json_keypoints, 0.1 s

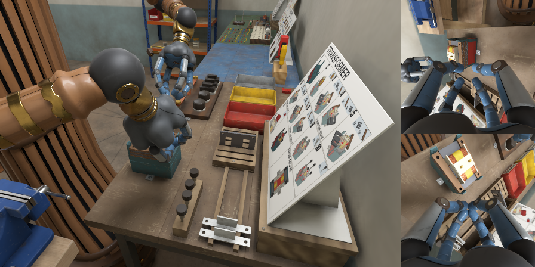R 553 -134 167, -1 54 -84, 95 26 15, 6, tips 0 -14 176, 12 0 174, 0 12 174, -13 0 174. L 447 103 185, 6 -71 -70, -74 44 -50, 35, tips 0 28 179, 27 0 179, 0 -28 179, -28 0 178. Base. Camera 788 -573 542, -27 77 -58, 95 32 0
{"right": {"points": [554.7, -198.8, 267.9, 540.8, -137.6, 164.7, 565.9, -130.8, 168.8], "thumb": [0.0, -14.2, 175.6], "index": [12.2, 0.1, 174.1], "middle": [-0.4, 11.7, 174.4], "ring": [-13.3, -0.1, 174.5]}, "left": {"points": [440.1, 188.2, 269.9, 426.5, 115.6, 171.3, 467.8, 91.2, 199.3], "thumb": [0.0, 27.5, 178.7], "index": [26.9, -0.2, 178.5], "middle": [-0.1, -27.6, 178.6], "ring": [-27.6, 0.1, 178.4]}, "base": [0.0, 0.0, 0.000]}

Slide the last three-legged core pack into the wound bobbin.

{"right": {"points": [574.1, -166.6, 266.3, 564.6, -109.4, 160.8, 584.3, -106.6, 162.4], "thumb": [0.0, -14.5, 175.8], "index": [11.7, 0.1, 173.9], "middle": [-0.4, 11.3, 174.0], "ring": [-12.3, -0.2, 174.2]}, "left": {"points": [441.0, 188.2, 269.7, 426.9, 115.6, 171.1, 468.6, 90.9, 199.2], "thumb": [0.0, 27.3, 178.8], "index": [27.7, 0.1, 178.8], "middle": [0.2, -27.6, 178.6], "ring": [-27.3, -0.1, 178.7]}, "base": [0.1, 0.1, 0.000]}
